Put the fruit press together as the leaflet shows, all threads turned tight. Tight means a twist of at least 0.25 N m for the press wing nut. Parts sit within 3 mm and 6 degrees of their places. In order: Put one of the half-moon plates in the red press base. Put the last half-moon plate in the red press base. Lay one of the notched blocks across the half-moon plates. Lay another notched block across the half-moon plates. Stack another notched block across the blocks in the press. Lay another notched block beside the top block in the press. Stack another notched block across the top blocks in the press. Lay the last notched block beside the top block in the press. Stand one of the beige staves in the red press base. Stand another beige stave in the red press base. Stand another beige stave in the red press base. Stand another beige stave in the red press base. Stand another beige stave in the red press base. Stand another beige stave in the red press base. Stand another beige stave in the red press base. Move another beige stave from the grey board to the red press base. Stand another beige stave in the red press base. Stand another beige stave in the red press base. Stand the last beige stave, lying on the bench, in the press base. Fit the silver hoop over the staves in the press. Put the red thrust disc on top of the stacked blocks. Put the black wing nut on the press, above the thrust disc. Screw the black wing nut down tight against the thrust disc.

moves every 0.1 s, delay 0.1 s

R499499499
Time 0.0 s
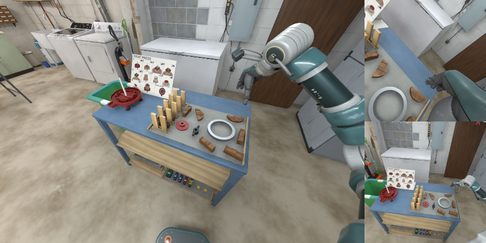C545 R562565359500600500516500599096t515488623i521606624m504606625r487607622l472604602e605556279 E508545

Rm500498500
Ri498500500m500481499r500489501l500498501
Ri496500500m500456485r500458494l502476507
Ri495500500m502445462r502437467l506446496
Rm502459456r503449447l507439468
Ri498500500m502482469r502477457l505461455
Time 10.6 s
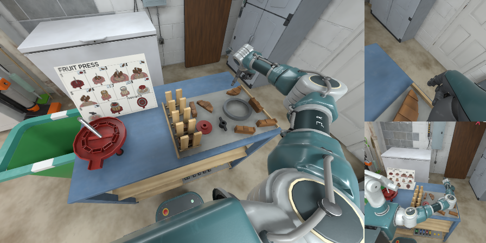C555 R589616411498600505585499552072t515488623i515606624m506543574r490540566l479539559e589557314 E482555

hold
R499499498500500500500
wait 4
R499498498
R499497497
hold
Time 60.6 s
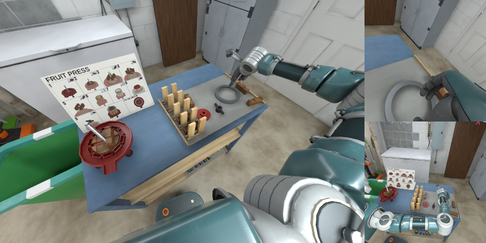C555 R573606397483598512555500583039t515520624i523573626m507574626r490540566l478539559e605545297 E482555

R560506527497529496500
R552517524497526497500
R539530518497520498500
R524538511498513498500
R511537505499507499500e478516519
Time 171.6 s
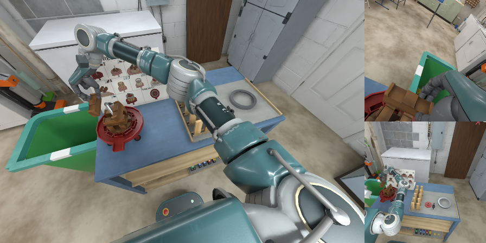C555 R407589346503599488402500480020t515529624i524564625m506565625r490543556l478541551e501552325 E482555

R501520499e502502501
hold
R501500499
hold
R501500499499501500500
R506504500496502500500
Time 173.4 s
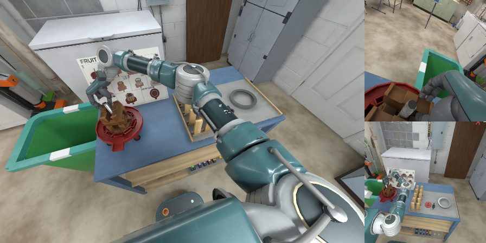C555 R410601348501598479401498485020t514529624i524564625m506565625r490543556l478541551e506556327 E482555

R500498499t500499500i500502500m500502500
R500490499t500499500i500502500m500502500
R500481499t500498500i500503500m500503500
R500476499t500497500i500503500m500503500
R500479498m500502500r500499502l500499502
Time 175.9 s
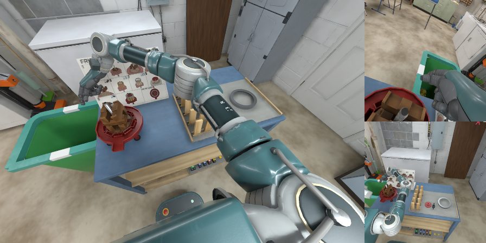C555 R410592348501598479401498485000t543585596i529613620m505539571r490537565l478536565e505552327 E482555

R501499498t497494496m500501495l500500498
R510494499501500503500t499491499l500500498
R522490500502501507500t498496499
R540490502504501513500t499497500l500500498e563508517
R554494503505501518500e582518513
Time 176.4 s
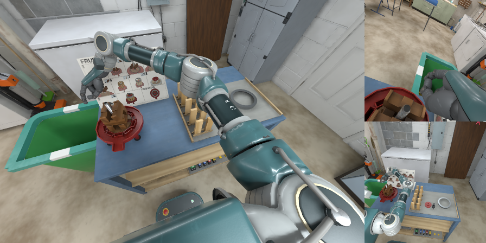C555 R415590348497598481401494485000t533580594i529609621m505540564r490538559l478537555e513552329 E482555

R563500503505501520500e590527504
R564508502505501521500e586535493
R551521501505500517500e567537486
R535534500503500512500e544536484
R517537499501500506500e521528488
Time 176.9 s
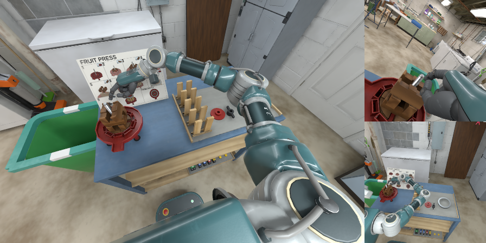C555 R441592350465593492408465485000t533578595i529609621m505541564r490538559l478537554e553565329 E482555

R507532500500500503500
R501518499
hold
hold
R498511499
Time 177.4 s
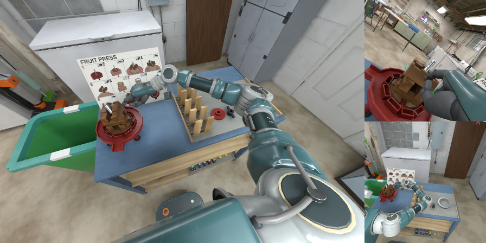C555 R446605350460591493410459484000t533578595i529609621m505541564r490538559l478537554e560575325 E482555

R497521499
R496524499
R497517499
R498509498
R499503498
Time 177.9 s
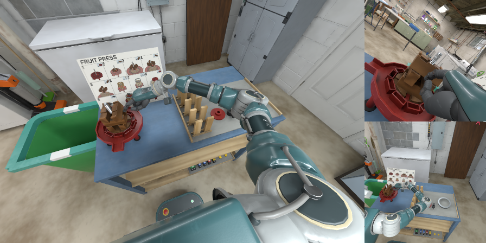C555 R445613351460591492410459484000t533578595i529609621m505541564r490538559l478537554e558579324 E482555

hold
hold
R498499498
R497499498
R496499498
R496499498
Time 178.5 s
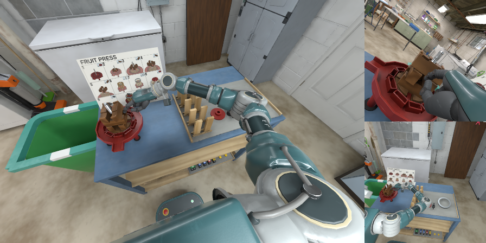C555 R445614350460591493410459484000t533578595i529609621m505541564r490538559l478537554e558580324 E482555

R496498498
R496498498
R496499498
R496500498
Ri499500501
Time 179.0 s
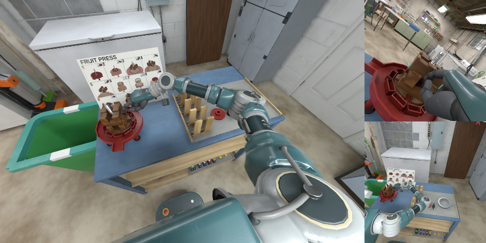C555 R443613350460591492410459484000t533578595i529609621m505541564r490538559l478537554e556579325 E482555

hold
Ri499501500
Ri500502499
R500499499
R503498499
R505496500
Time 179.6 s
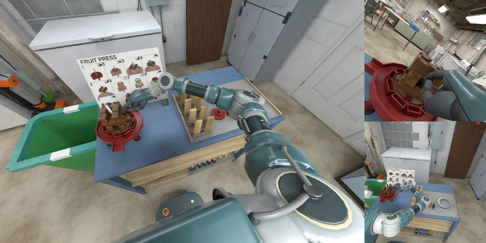C555 R442613350460591492410459484000t533578595i528609622m505541564r490538559l478537554e556580325 E482555

hold
R501497499
R500490498
R500480498
R499475499
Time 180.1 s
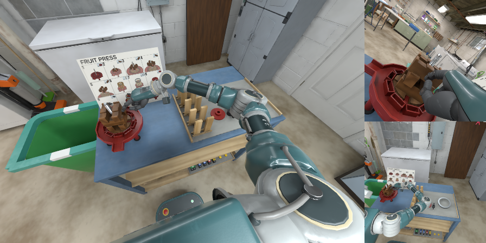C555 R444610350460591493410459484000t533578595i529610621m505541564r490538559l478537554e557579325 E482555

R499477499
R499485499
hold
hold
hold
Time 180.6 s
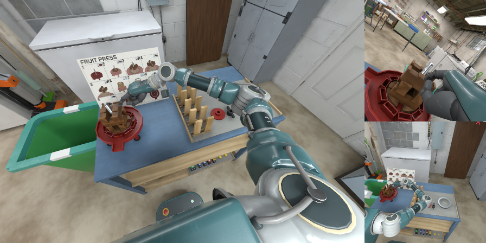C555 R444602350460591493410459484000t533578595i529610621m505541564r490538559l478537554e558575326 E482555

hold
hold
R499500498
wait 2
Rt500498502i500499500
Rt499484516i496499501m500500501
Rt494457529i491497502m501501505r500500502l501501501
Rt489431528i491496502m501500506r500500503l501500501
Rt486428514i492496502m501502508r500502506l501501504
Rt487449500i494498501
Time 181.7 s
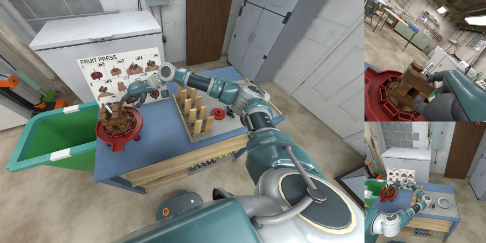C555 R444602350460591493410459484020t528540623i521608623m506541568r490538560l478538555e558575326 E482555

Rt492474495m500503504
hold
Rr500501501l500501501
R499493499501500499500t499510501i500495501
R498480499t500516502i500489502r500500501
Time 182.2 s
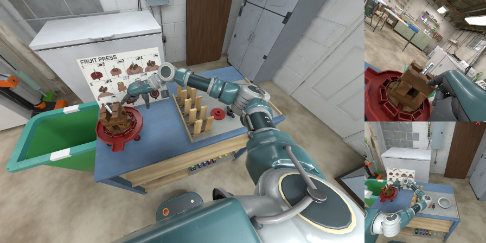C555 R444602350460591493410459484072t515488623i515606624m506544574r490540565l479538559e558575326 E482555

R490466498500499496500t500517501i500488501
R478458497498498491500t500513500i500492499
R461466496498497484500t500512500e446460516
R446486496497496478500t500514500i500494499e422459511
R449506495498497479500t500513500i500489500
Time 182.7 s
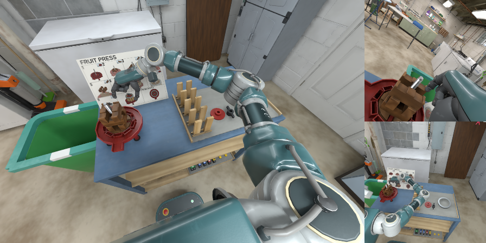C555 R436588350471595490406470483042t515510624i515590625m506544575r490540566l478539559e545563331 E482555

R468518496499498486500i500487500
R489518498500500494500t500501500i500488500
R499510499t500501500i500495500
R500502498500500500500t500501500i500495500
Ri500496500
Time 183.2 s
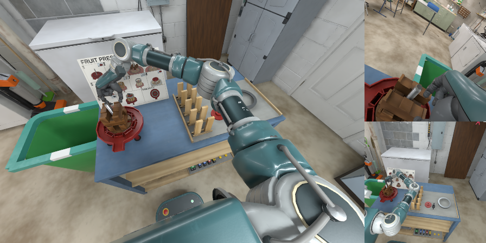C555 R423594349493599486402490480023t515521624i515574625m506544575r490540566l478539559e524557331 E482555

Rt501512497i501486497m500500497r500501498l501500499
R499504499t500503500i500497500m500499500r500501500l501500500
R500511498t500498501i500502501m500500501r500500501
R500517498l500500501
R499518498t500497500
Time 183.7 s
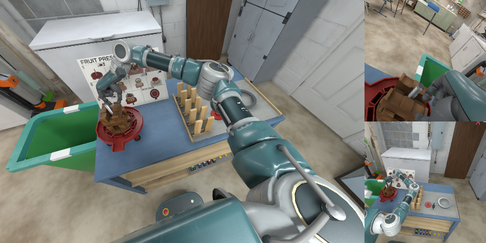C555 R423596349493599486403490480015t515526624i515568625m506543574r490541566l479539559e524558331 E482555

R499514498
hold
hold
hold
Rt500505500i500494499
hold
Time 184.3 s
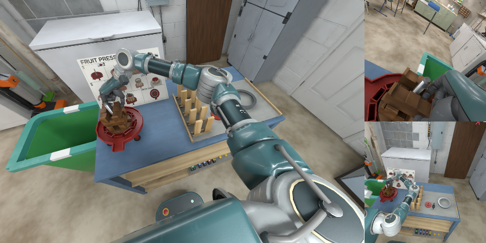C555 R423601348493599486403490480019t515523624i515571626m506544575r490540567l479539560e524561331 E482555

Ri500494500
Rt500504500i500496500
Rt500503499i500498499m500500499r500500499
Rt501510498i501491497m500500497r500500497l500500498
Rt501517495i502484495
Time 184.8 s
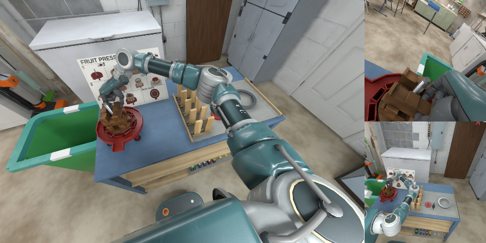C555 R423601348493599486403490480012t515527624i515566626m506544574r490540566l479539560e524561331 E482555

Rt502519494i503482494m500500497r500500497l501500497
Rt502519494i503482494m500500497r500500497
Ri503482494m500500497r500500497l501501497
Rm500500497r500500497
Rm500500497r500500497l500500498
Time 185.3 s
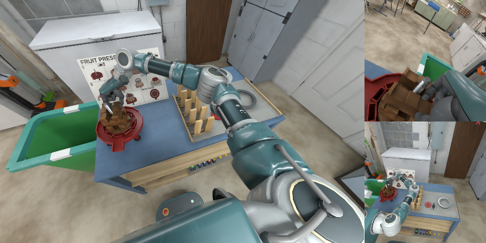C555 R423601348493599486403490480010t515529624i516564625m507544569r490540561l479540555e524561331 E482555

Rm500500497r500500497l500500498
R500500499
R500500499500501500500m500500497r500501498l500501498
R501500500
R501499500500501500500
R501499500m500501498r499501499l500501499
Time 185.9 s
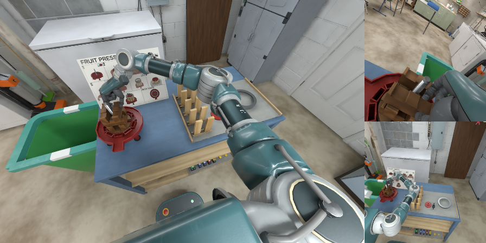C555 R423601349493599486402490481010t515529624i516564625m507544564r491541557l479541552e524561331 E482555

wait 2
Rr500502499
hold
Rt501510498i501491498r500501500
Rt500499500i500499500r500499500
Ri500501500
